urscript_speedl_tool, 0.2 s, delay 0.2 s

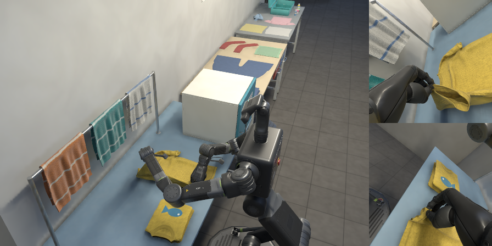R 73 1379 1297, 0 100 1, -49 1 -87, 0, tips 17 48 121, 22 58 126, 4 53 124, -13 49 121, -28 51 109. L -235 1287 1423, -17 97 16, -2 16 -99, 0, tips 15 -57 117, 23 -58 126, 4 -50 123, -12 -51 122, -28 -53 109. Base. Camera 1439, -1 58 82, 100 2 0

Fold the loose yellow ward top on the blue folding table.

speedl(in_tool([-0.002, -0.028, 0.008, 0.00, 0.00, 0.00]), a=5) # right
rq_move(255) # right
set_thumb([0.000, 0.000, 0.000]) # right
set_index([0.000, 0.000, 0.000]) # right
set_middle([0.000, 0.000, 0.000]) # right
set_ring([0.000, 0.000, 0.000]) # right
set_little([0.000, 0.000, 0.000]) # right
speedl(in_tool([0.045, -0.084, 0.041, 0.07, -0.07, 0.07]), a=5) # left
rq_move(255) # left
set_thumb([0.000, 0.000, 0.000]) # left
set_index([0.000, 0.000, 0.000]) # left
set_middle([0.000, 0.000, 0.000]) # left
set_ring([0.000, 0.000, 0.000]) # left
set_little([0.000, 0.000, 0.000]) # left
set_base([0.000, 0.000, 0.00])
